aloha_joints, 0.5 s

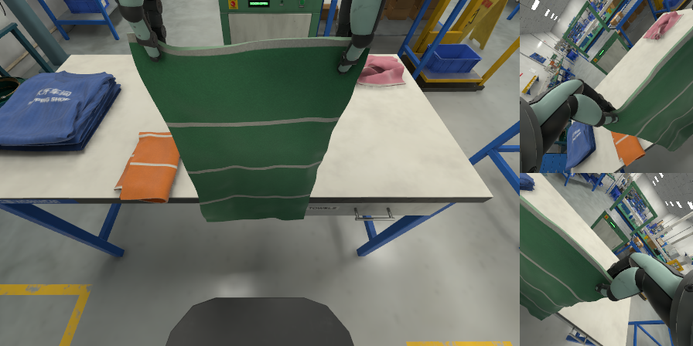R joints 149 70 -93 125 127 -95 114, 407 -97 1173, 5 0 -100, 100 0 5, 1, tips 15 34 103, 17 48 105, 3 47 105. L joints 118 65 -52 123 140 -133 133, 407 110 1194, 5 0 -100, -100 0 -5, 0, tips 13 -29 106, 17 -41 105, 5 -39 106. Torso joints 199. Base. Head 0 46. Camera 165 0 1307, 56 0 -83, 0 -100 0
[2.054, 1.128, -0.902, 2.140, 2.435, -2.325, 2.319, 0.00, 0.013, -0.029, 0.106, 0.017, -0.041, 0.105, 0.005, -0.039, 0.106, 2.594, 1.215, -1.625, 2.184, 2.215, -1.650, 1.991, 0.01, 0.015, 0.034, 0.103, 0.017, 0.048, 0.105, 0.003, 0.047, 0.105, 0.199, 0.000, 0.000, 0.000, 0.000, 0.798]

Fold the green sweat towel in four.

[1.930, 1.019, -0.858, 1.974, 2.272, -2.351, 2.192, 0.00, 0.015, -0.051, 0.097, 0.016, -0.028, 0.100, 0.004, -0.033, 0.102, 2.466, 1.183, -1.629, 2.039, 2.097, -1.600, 1.855, 0.00, 0.014, 0.047, 0.098, 0.017, 0.038, 0.101, 0.004, 0.042, 0.103, 0.199, 0.000, 0.000, 0.000, 0.000, 0.796]
